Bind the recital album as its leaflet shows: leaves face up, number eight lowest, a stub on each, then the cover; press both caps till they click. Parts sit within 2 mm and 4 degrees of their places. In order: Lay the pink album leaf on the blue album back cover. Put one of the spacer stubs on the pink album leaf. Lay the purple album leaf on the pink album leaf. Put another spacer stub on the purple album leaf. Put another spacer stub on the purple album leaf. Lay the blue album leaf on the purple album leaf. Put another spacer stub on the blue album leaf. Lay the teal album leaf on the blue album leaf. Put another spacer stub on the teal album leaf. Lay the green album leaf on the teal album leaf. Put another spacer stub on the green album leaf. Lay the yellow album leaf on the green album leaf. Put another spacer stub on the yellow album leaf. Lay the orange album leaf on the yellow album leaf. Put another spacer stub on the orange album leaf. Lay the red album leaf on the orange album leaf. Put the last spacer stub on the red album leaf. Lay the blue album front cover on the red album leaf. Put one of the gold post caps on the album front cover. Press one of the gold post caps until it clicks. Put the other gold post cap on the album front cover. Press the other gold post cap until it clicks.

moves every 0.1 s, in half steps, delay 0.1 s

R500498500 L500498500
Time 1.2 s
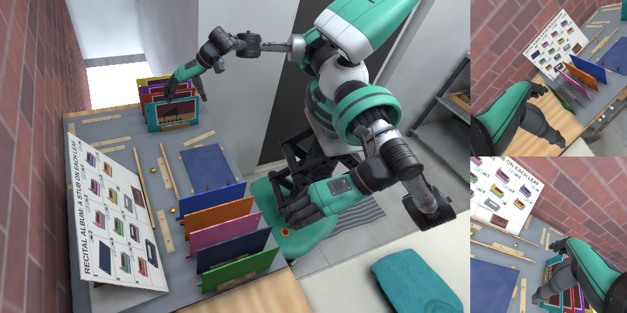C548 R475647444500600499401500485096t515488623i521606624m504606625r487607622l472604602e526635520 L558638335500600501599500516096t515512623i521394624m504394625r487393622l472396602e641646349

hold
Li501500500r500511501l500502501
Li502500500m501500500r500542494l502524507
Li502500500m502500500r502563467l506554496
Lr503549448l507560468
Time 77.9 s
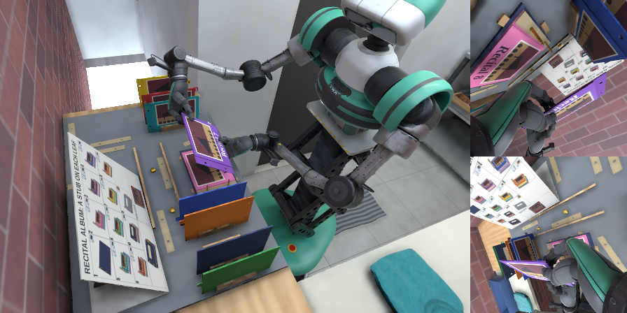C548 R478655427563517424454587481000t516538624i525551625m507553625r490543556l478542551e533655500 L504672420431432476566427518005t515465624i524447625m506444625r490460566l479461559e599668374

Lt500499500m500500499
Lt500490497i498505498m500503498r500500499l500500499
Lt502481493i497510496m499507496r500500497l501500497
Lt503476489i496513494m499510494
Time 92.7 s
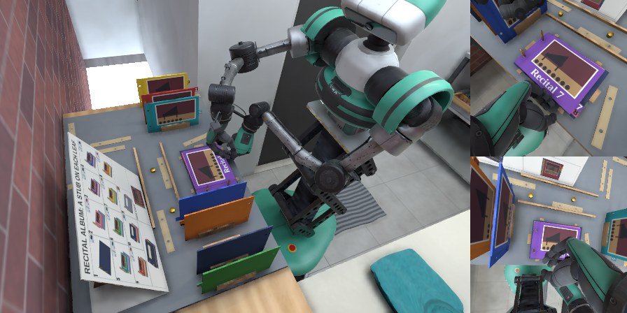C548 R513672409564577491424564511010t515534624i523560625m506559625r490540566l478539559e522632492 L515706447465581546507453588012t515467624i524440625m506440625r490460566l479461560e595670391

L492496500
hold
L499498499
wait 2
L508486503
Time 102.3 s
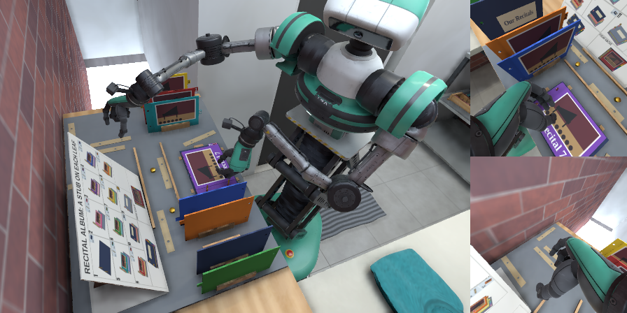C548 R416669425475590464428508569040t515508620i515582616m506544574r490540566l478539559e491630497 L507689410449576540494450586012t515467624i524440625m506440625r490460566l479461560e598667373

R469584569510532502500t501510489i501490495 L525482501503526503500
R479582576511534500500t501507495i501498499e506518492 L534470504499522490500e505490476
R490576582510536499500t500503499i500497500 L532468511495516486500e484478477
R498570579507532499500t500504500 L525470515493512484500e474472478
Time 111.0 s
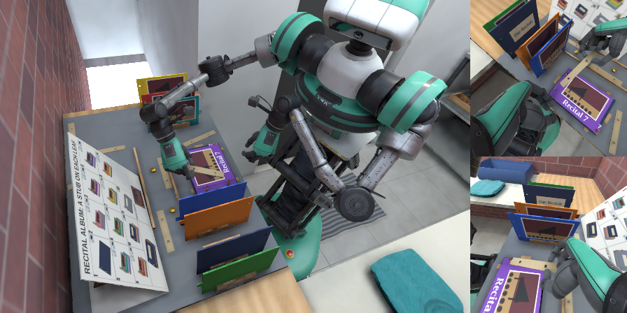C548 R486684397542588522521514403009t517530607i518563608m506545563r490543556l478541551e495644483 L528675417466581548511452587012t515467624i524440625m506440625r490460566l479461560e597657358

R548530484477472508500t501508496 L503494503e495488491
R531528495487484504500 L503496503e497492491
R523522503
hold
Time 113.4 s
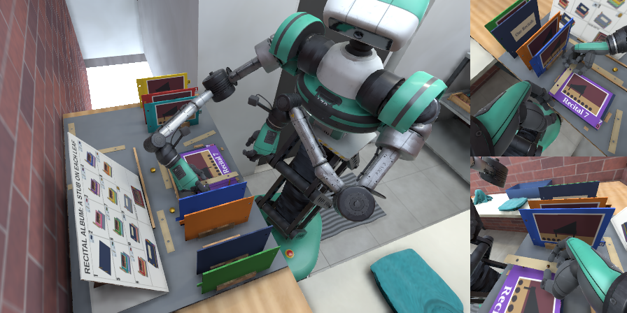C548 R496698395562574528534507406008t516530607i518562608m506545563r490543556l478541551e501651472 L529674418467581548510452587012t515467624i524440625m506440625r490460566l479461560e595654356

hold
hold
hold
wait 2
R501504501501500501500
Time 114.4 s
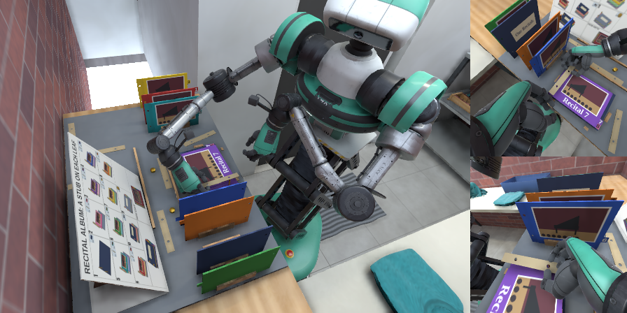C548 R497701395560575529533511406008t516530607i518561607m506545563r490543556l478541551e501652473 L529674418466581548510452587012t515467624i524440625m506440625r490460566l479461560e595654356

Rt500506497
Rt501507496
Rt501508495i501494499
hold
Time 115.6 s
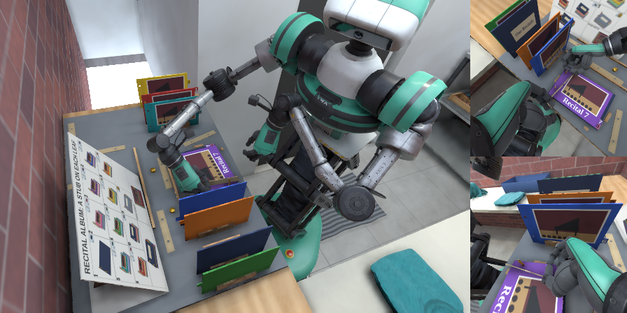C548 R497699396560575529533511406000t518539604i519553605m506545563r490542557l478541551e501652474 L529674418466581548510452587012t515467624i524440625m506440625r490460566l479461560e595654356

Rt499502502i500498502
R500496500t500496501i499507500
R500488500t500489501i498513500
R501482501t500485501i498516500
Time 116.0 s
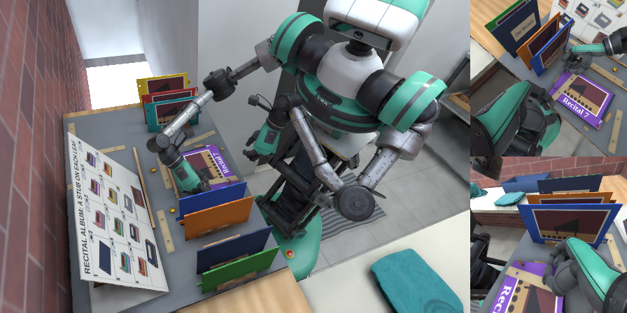C548 R497699396560575529533511406000t518537607i519557608m506544574r490541566l479539560e501652474 L529674418466581548510452587012t515467624i524440625m506440625r490460566l479461560e595654356

hold
Rt499494501
Rt500498499
Rt500499499
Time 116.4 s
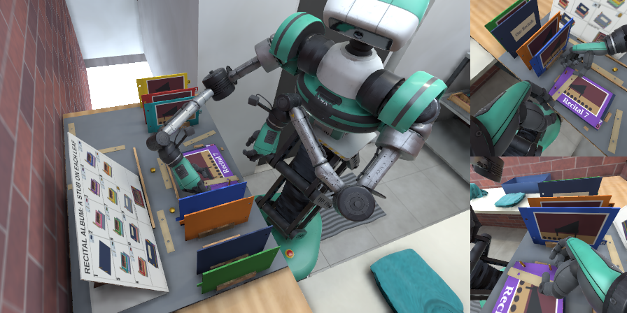C548 R497697396560575529533511406019t517523607i517570608m506544574r490541566l479539560e501651474 L529674418466581548510452587012t515467624i524440625m506440625r490460566l479461560e595654356

Rt500500499
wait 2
R497478503493494510500
R491458505484490518500
R484444507477484528500
R484438507475480532500
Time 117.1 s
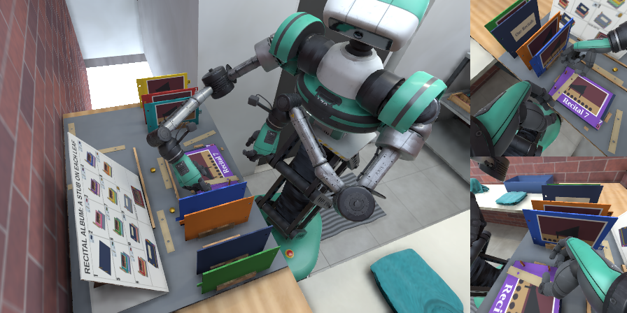C548 R496693396553580527536508407019t517524607i517570608m506544574r490541566l479539560e500650477 L529674418466581548510452587012t515467624i524440625m506440625r490460566l479461560e595654356

R486444503481484529500
R490460498487488521500
R496480498493494510500
hold
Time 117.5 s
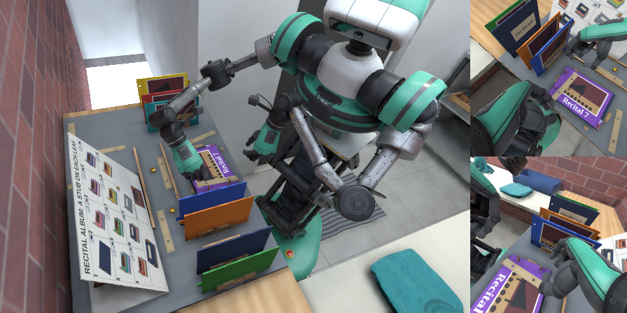C548 R492683396532593519546503411019t517524607i517570608m506544574r490541566l479539560e497647482 L529674418466581548510452587012t515467624i524440625m506440625r490460566l479461560e595654356

R500498500500500500500
hold
B500500499
B496501490
B490502475
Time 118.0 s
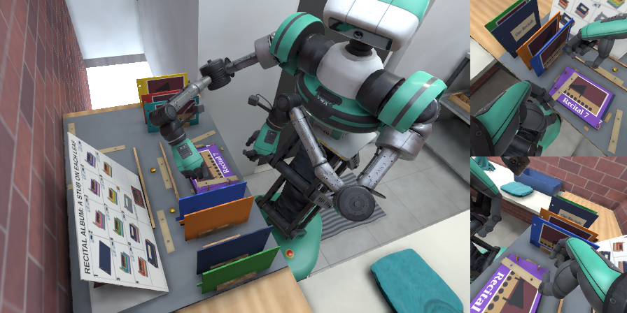C548 R491682396530593518546502411019t517524607i517570608m506544574r490541566l479539560e497646483 L529674418467581548510452587012t515467624i524440625m506440625r490460566l479461560e595654356

B484503459
B479505446
B476506438
B475506436
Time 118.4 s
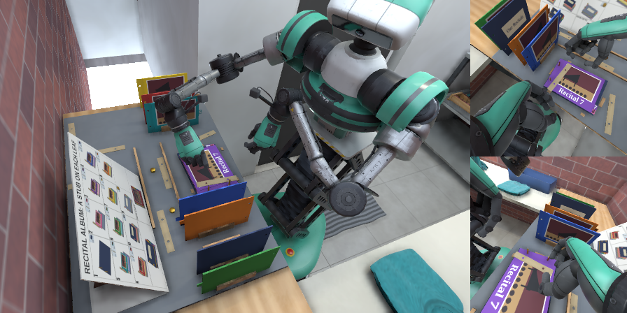C548 R493682416533593514533502406019t517524607i517570608m506544574r490541566l479539560e513646503 L533674432474581552522452585012t515467624i524440625m506440625r490460566l479461560e589654362

B477505439
B481504448
R499498499 B486503462
B492502480
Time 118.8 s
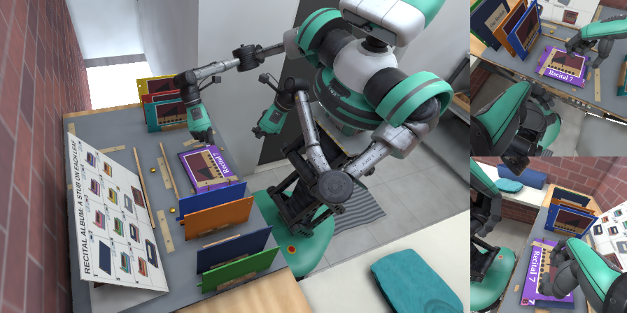C548 R498682437534594509518502402019t517524607i517570608m506544574r490541566l479539560e527646518 L540674447482581556535452581012t515467624i524440625m506440625r490460566l479461560e585654368

hold
hold
hold
hold
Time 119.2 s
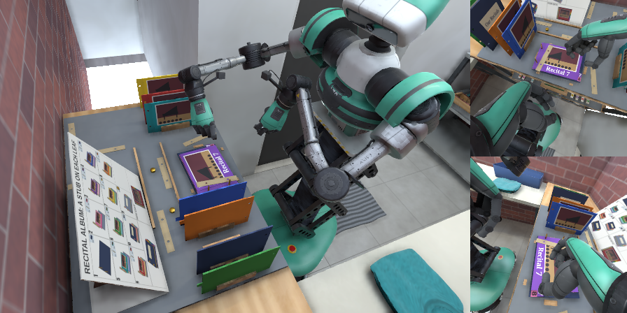C548 R499682441535593507515502401019t517524607i517570608m506544574r490541566l479539560e532646521 L541674449484581556538452579012t515467624i524440625m506440625r490460566l479461560e584654369

hold
hold
hold
hold
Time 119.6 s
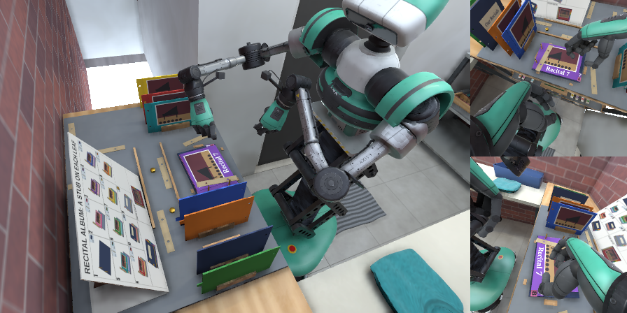C548 R499682442535593508515502401019t517524607i517570608m506544574r490541566l479539560e532646521 L541674450484581556538452579012t515467624i524440625m506440625r490460566l479461560e584654369

hold
R502498496499498501500 L501500499501500501500
R510506476496494510500 L506512489504498507500
R521518450491488520500 L508524476510498513500
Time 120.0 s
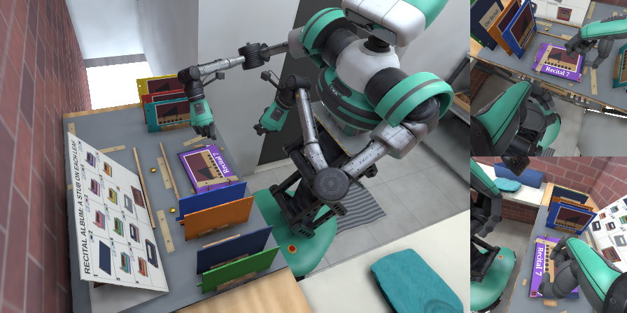C548 R499682441534594507516502401019t517524607i517570608m506544574r490541566l479539560e532646521 L541674449484581557538452579012t515467624i524440625m506440625r490460566l479461560e584654369

R530532421488484531500 L504532452511500514500
R536542402486484538500 L503528436510504513500
R536542393489488535500 L508496445500504500500
R533534396494492525500 L515464464489502486500e490476484
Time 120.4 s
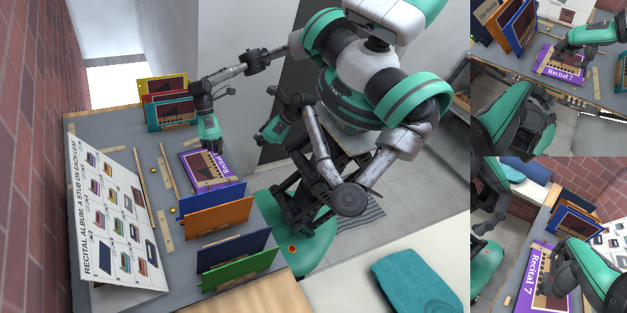C548 R504689425514599502526499403019t517524607i517570608m506544574r490541566l479539560e533651515 L542680441476575562543450576012t515467624i524440625m506440625r490460566l479461560e597656356

R524528421497494517500 L519462485488500484500
R515524449 L521474499492498489500
R508514476498500504500 L514484503
hold
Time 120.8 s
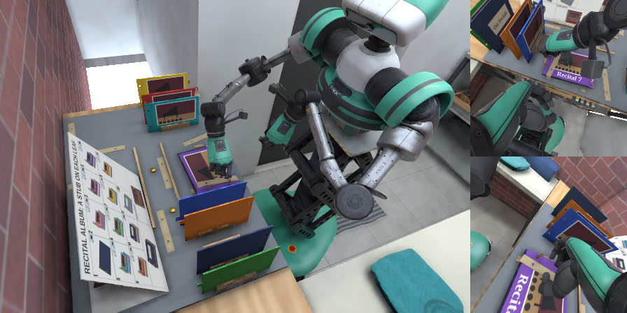C548 R509697408501600500531500405019t517524607i517570608m506544574r490541566l479539560e534654504 L546674435483580557539452579012t515467624i524440625m506440625r490460566l479461560e594653355

R501498499 L503496500499500499500
hold
hold
L499498501
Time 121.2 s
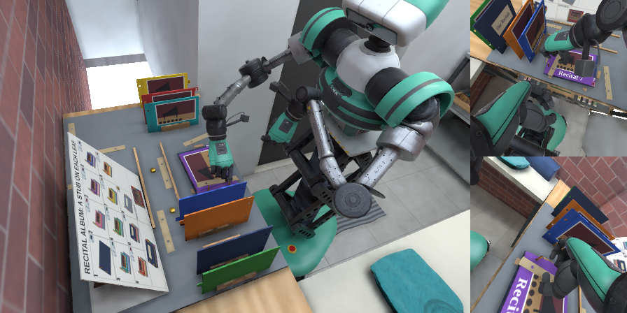C548 R509697407500600500530500405019t517524607i517570608m506544574r490541566l479539560e534655504 L547674435484581557538452579012t515467624i524440625m506440625r490460566l479461560e593652356

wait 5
R500498503
hold
hold
hold
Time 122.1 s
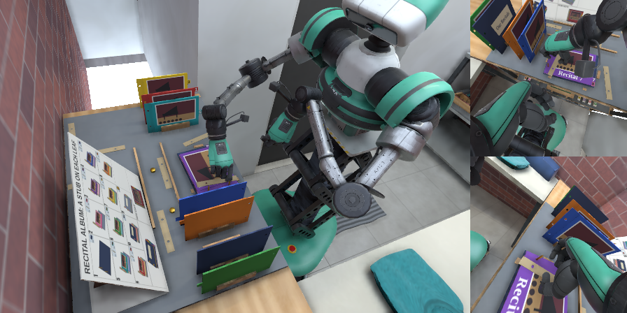C548 R509697407500600500530500405019t517524607i517570608m506544574r490541566l479539560e534655504 L547674436484581557538452579012t515467624i524440625m506440625r490460566l479461560e593652356

R508476517
R518452539
R524428560499500499500
R532414574 L501498501
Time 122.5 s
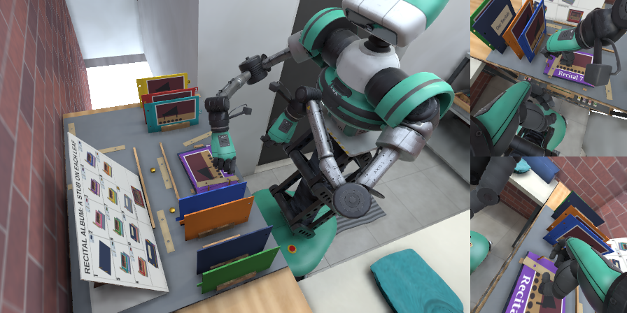C548 R512690412499600500530500405019t517524607i517570608m506544574r490541566l479539560e534654509 L547674435484581557538452579012t515467624i524440625m506440625r490460566l479461560e593652356

R535408580
R535412577
R528430561503500497500
R520452541
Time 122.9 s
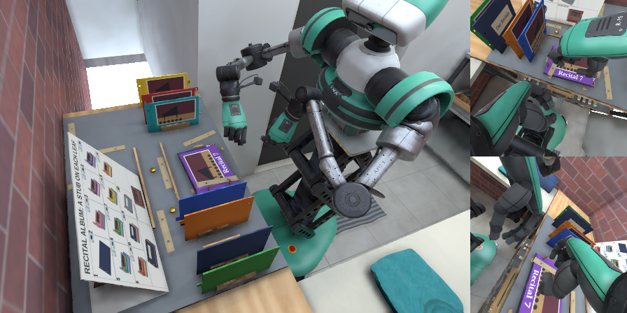C548 R519672429499600499530499405019t517524607i517570608m506544574r490541566l479539560e535649525 L547674436484581557538452579012t515467624i524440625m506440625r490460566l479461560e593652356

R511474520
R503490506501498499500
hold
hold
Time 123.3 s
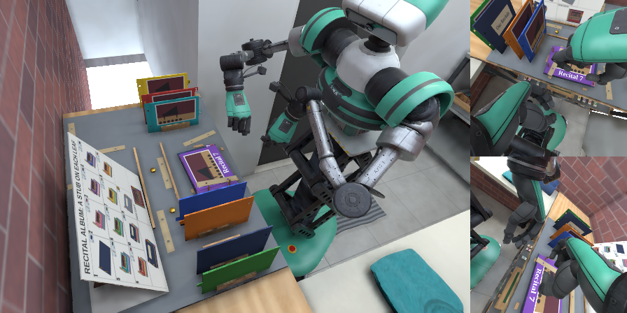C548 R521667433500600500531500405019t517524607i517570608m506544574r490541566l479539560e535646529 L547674436484581557538452579012t515467624i524440625m506440625r490460566l479461560e593652356

hold
B500499504
B500499512
B500498521
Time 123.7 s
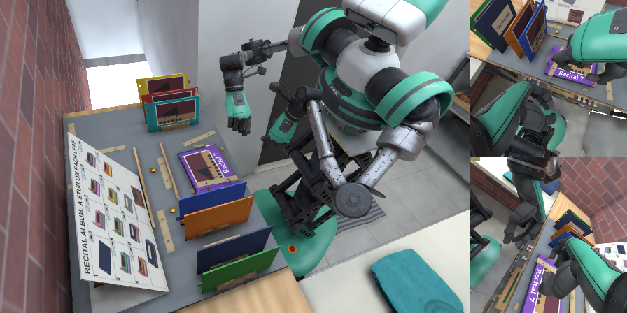C548 R521667432500600500532500405019t517524607i517570608m506544574r490541566l479539560e535646529 L547674435484581556537452580012t515467624i524440625m506440625r490460566l479461560e594652356

B499497529
B499496538
B499495546
B500494552
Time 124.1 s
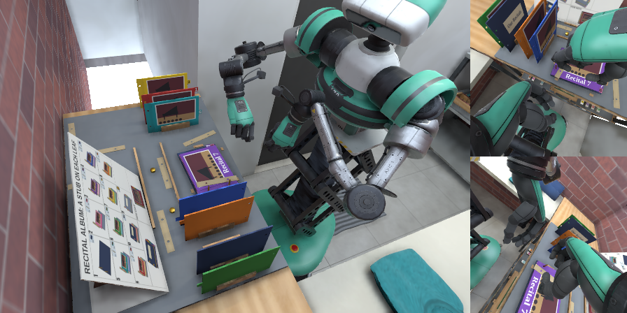C548 R523667422500600500543500410019t517524607i517570608m506544574r490541566l479539560e525646520 L549674428477581554527452583012t515467624i524440625m506440625r490460566l479461560e605652355

B500493559
B499493565
B499492570
B499492574
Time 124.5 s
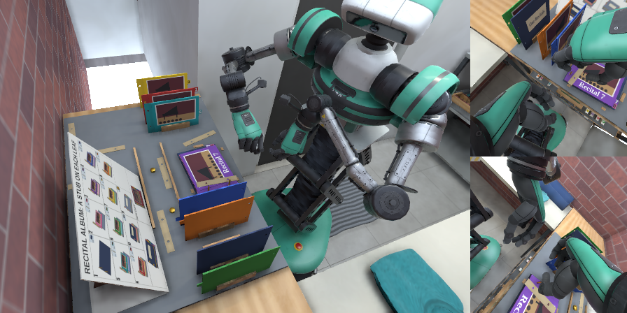C548 R530667408500600500559500420019t517524607i517570608m506544574r490541566l479539560e513646503 L554674418467581549511452587012t515467624i524440625m506440625r490460566l479461560e623652358

B499491577
B499491580
B500491582
B500491582
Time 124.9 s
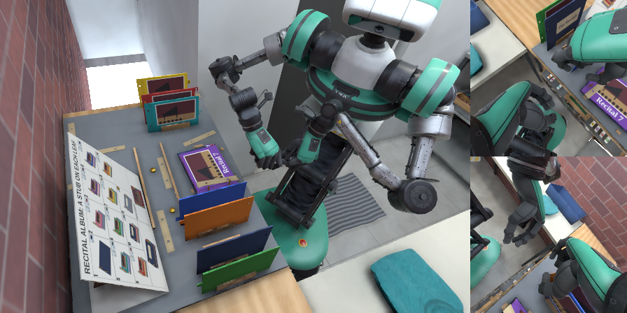C548 R540667393500600500575500434019t517524607i517570608m506544574r490541566l479539560e505646487 L561674409458581541492452587012t515467624i524440625m506440625r490460566l479461560e639652363

B499491581
B499491579
B499491577
B499492574
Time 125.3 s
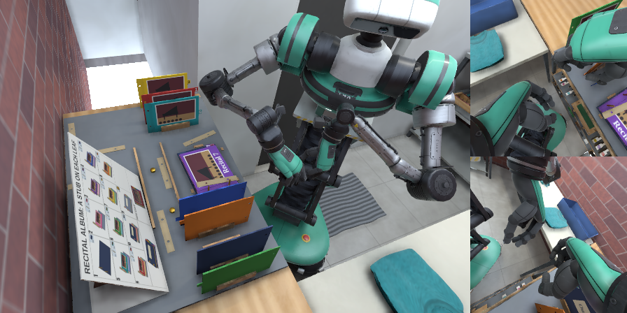C548 R555667380500600500589500454019t517524607i517570608m506544574r490541566l479539560e498646461 L572674400449581529471452583012t515467624i524440625m506440625r490460566l479461560e659652374

B500492570
B500493565
B499494559
B499494552
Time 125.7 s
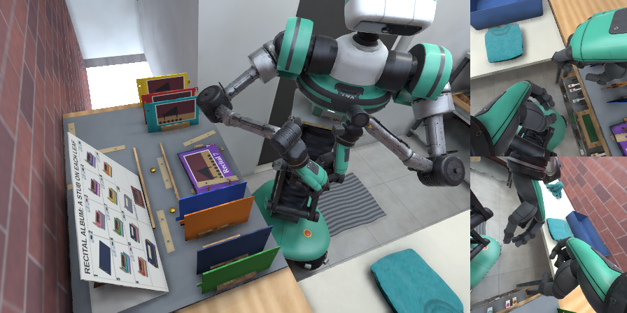C548 R571667371500600500596500473019t517524607i517570608m506544574r490541566l479539560e498646439 L583674395444581518455452575012t515467624i524440625m506440625r490460566l479461560e674652388

B500495545
B500496537
B499497529
B499497520
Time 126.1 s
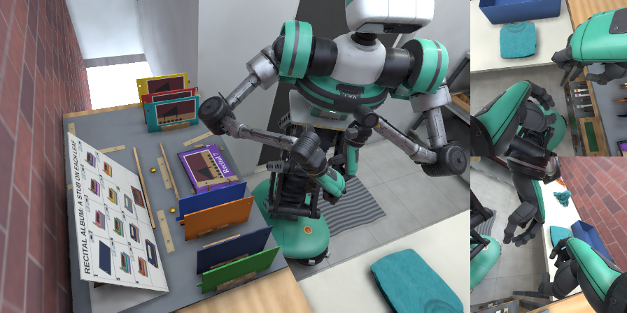C548 R581667368500600500599500486019t517524607i517570608m506544574r490541566l479539560e501646424 L590674393442581511446452569012t515467624i524440625m506440625r490460566l479461560e682652398

B500498511
hold
hold
hold
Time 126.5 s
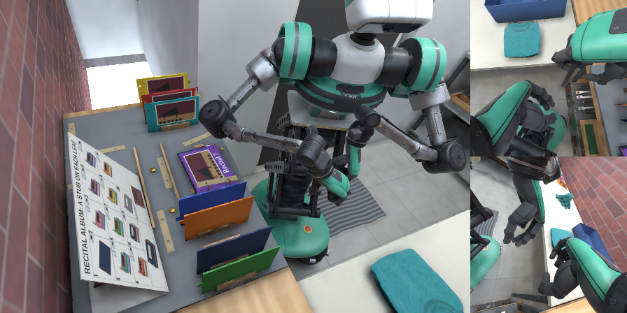C548 R583667367500600500599500489019t517524607i517570608m506544574r490541566l479539560e501646420 L591674392442581509443452567012t515467624i524440625m506440625r490460566l479461560e683652402

hold
hold
R481486483497512494500
R457472464495526486500
R433460445491540479500
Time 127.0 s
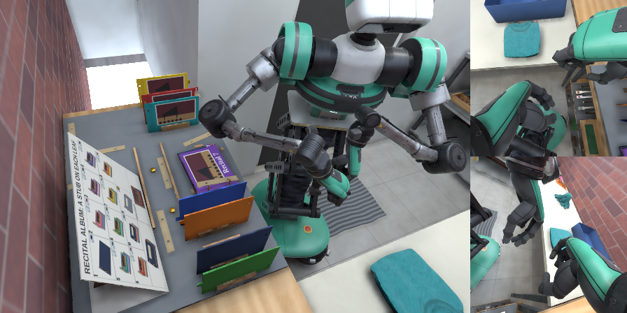C548 R582666366502600499599498485019t517524607i517570608m506544574r490541566l479539560e500646421 L591674392442581509444452567012t515467624i524440625m506440625r490460566l479461560e683652402

R418452435488552473500
R411452436486558471500
R411456444486560471500
R411460453484562471500
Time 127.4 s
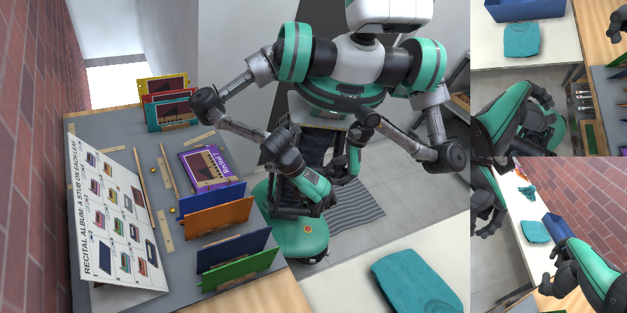C548 R565657352518597487585478452019t517524607i517570608m506544574r490541566l479539560e491642433 L591674392442581509444452567012t515467624i524440625m506440625r490460566l479461560e683652402

R408464461484562474500
R403468471484562477500
R406472482484562477500e476468582
R410478495483558480500e507530574
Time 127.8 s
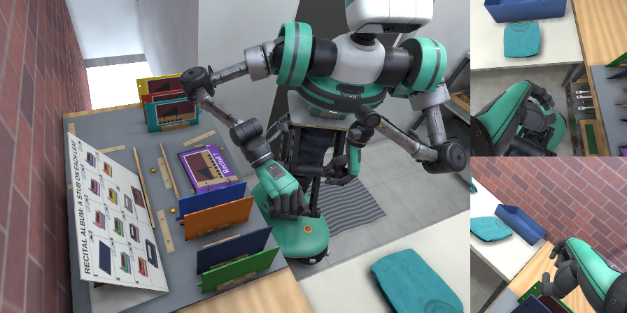C548 R545649342527590465549456424019t517524607i517570608m506544574r490541566l479539560e482634450 L591674392442581509444452567012t515467624i524440625m506440625r490460566l479461560e683652402

R408484505485558484500e537588567
R395490517486562486500e558608569
R386494531488566487500
R384500544490566487500
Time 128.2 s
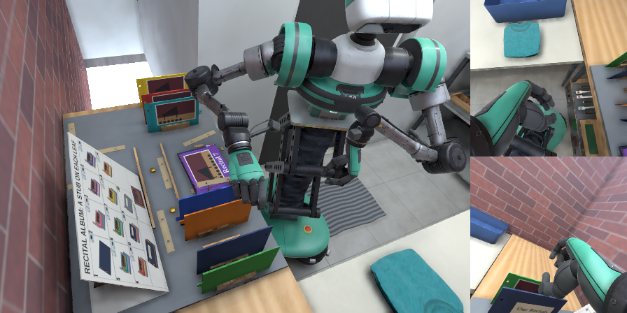C548 R524645342519581445506443418019t517524607i517570608m506544574r490541566l479539560e487647465 L591674392442581509444452567012t515467624i524440625m506440625r490460566l479461560e683653402

R387504553493564490500
R391508560495560491500
R395510567496558493500
R399514571499558493500
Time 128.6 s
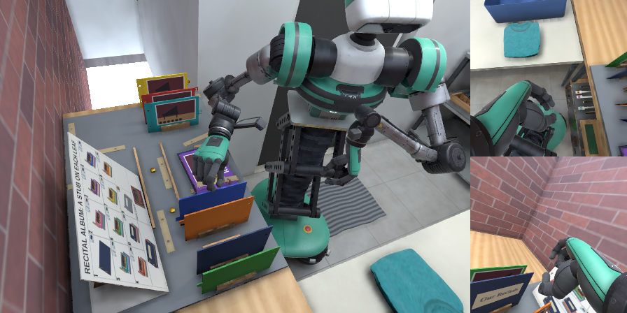C548 R498645353498576435465438430019t517524607i517570608m506544574r490541566l479539560e504663477 L591674392442581509444452567012t515467624i524440625m506440625r490460566l479461560e683653402

R401516573500558492500
R404520576502556490500
R406522579503556489500e554524504
R409522581505558487500e543520495
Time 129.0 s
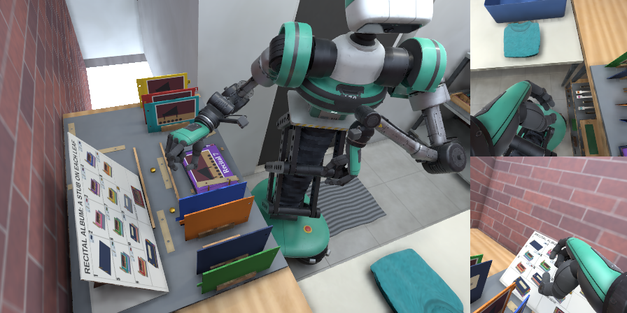C548 R476648369476576439435441452019t517524607i517570608m506544574r490541566l479539560e518671481 L591674392442581509444452567012t515467624i524440625m506440625r490460566l479461560e683653402

R410522583505558485500e534520484
R412524581505558485500e525518474
R412526581506560483500e512514466
R413528583506562480500e498510458
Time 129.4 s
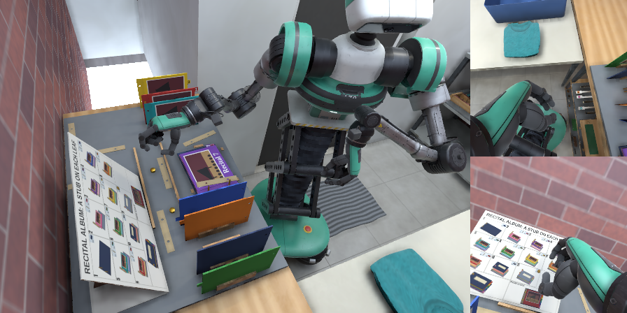C548 R455653388462580454416449482019t517524607i517570608m506544574r490541566l479539560e524675478 L591674392442581509444452567012t515467624i524440625m506440625r490460566l479461560e683652402

R415530584506564478500e486504450
R416530583506566475500e474498447
R418532582506566472500e464488445
R420534579505564470500e457482444
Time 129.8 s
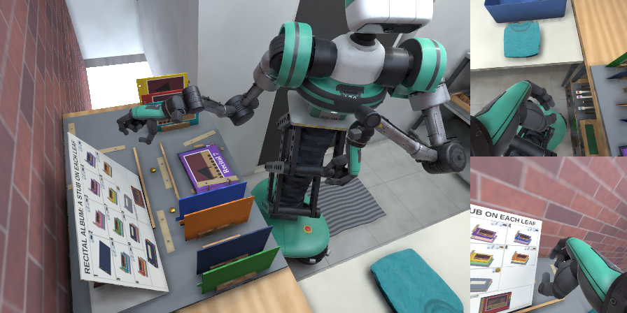C548 R436659407459588476410464523019t517524607i517570608m506544574r490541566l479539560e521675468 L591674392442581509444452567012t515467624i524440625m506440625r490460566l479461560e683653402

R423538576505564470500e452476447
R426542573504564469500e446468449
R429548571502562468500
R433560566501560466500
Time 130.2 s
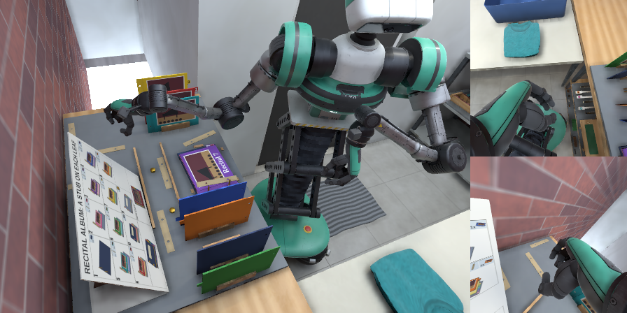C548 R419668424472596494424482563019t517524607i517570608m506544574r490541566l479539560e510670457 L591674392442581509444452567012t515467624i524440625m506440625r490460566l479461560e683652402

R438574562499558467500
R451592550499548473500
R465604533499536479500
R484592518499522487500
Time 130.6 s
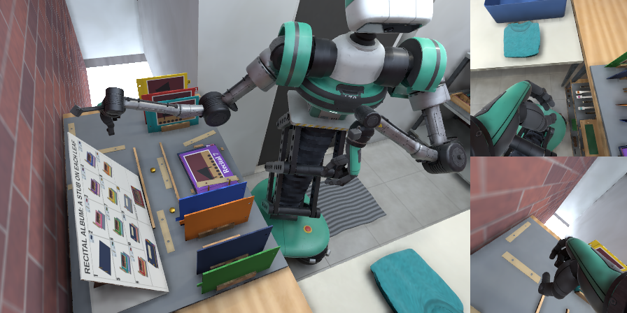C548 R406684438494600500453497588019t517524607i517570608m506544574r490541566l479539560e497658448 L591674392442581509444452567012t515467624i524440625m506440625r490460566l479461560e683652402

R497568506500510494500
R503540500
hold
hold
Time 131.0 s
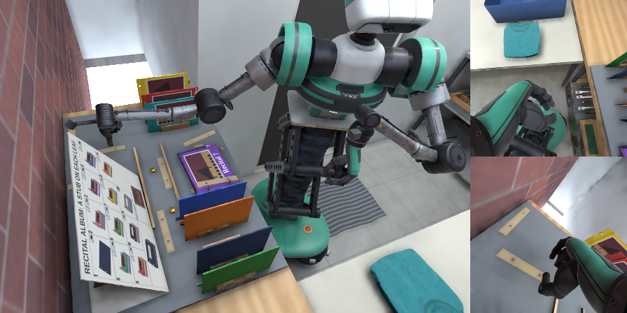C548 R403699441500600500463500593019t517524607i517570608m506544574r490541566l479539560e494654445 L591674392442581509444452567012t515467624i524440625m506440625r490460566l479461560e683652402

hold
R501500499
hold
hold
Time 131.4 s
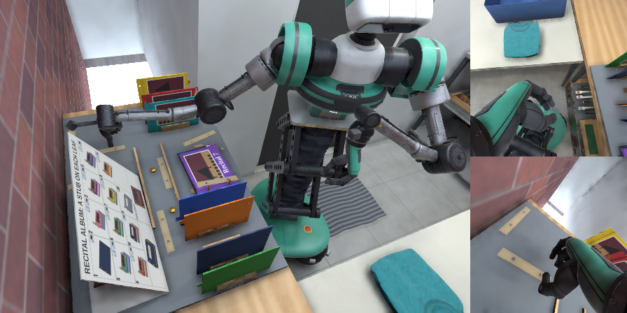C548 R403700441500600500463500593019t517524607i517570608m506544574r490541566l479539560e494654445 L591674392442581509444452567012t515467624i524440625m506440625r490460566l479461560e683652402

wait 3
R501498499
hold
hold
R496518493
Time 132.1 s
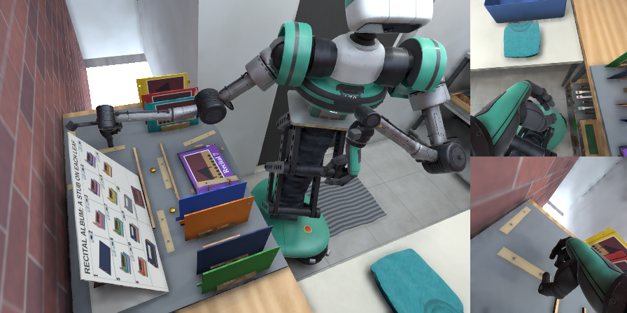C548 R404700440500600500463500593019t517524607i517570608m506544574r490541566l479539560e494654445 L591674392442581509444452567012t515467624i524440625m506440625r490460566l479461560e683652402

R492540486499502499500
R493544487
R496538490
R497530494
